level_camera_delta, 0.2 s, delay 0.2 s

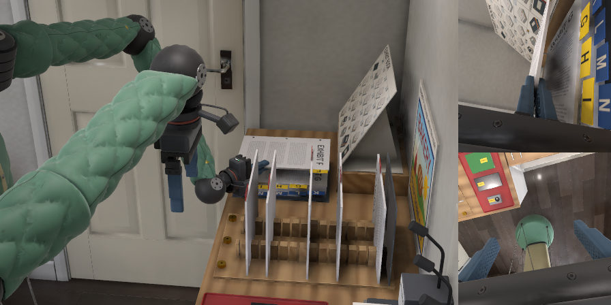R -90 593 1034, 0 100 0, -15 0 -99, 110. L 82 985 1835, 76 1 65, 0 100 -2, 4. Base. Camera 1081, -1 46 89, 100 2 0

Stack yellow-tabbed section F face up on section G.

R500500500 L500523500494500501496 B500500500
